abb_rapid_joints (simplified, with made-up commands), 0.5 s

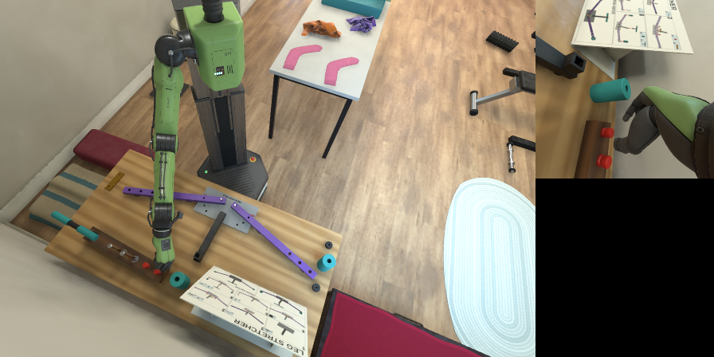R joints 28 21 60 -41 -26, 646 -433 106, 13 -59 -80, 98 21 1, 22, tips 15 21 124, 15 72 125, 6 44 75, -10 40 66. Torso joints 784. Base. Camera 939 -154 1139, -44 21 -88, 34 94 5
MoveAbsJ [27.6,21.2,60.3,-41.3,-26.4], v10, fine, tool0;
g_MoveTo 22.1;
Set_thumb [15.3,20.9,124.2];
Set_index [15.4,72.2,125.2];
Set_middle [6.1,43.7,74.6];
Set_ring [-10.0,40.1,66.2];
Set_torso [783.9];
Set_base [0.0,0.0,0.0];

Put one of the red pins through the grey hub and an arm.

MoveAbsJ [31.5,20.8,49.8,-34.2,-29.4], v100, fine, tool0;
Set_index [15.1,71.5,125.6];
Set_middle [6.1,43.7,74.7];
Set_ring [-10.0,40.1,67.0];
Set_base [0.4,0.0,0.0];
